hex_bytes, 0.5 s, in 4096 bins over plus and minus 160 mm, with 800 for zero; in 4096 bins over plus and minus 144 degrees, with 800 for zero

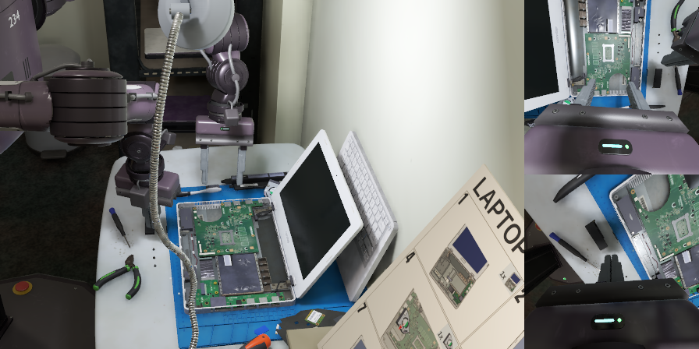R -180 865 1018, 3 99 10, 96 0 -29, 1. L -48 809 1091, -2 95 -32, -100 -5 -6, 58. Base. Camera 916, 2 59 81, 100 -4 0

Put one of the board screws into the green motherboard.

8288136BA80590B7F3F8F8C59C17337CB911836AA1800800800
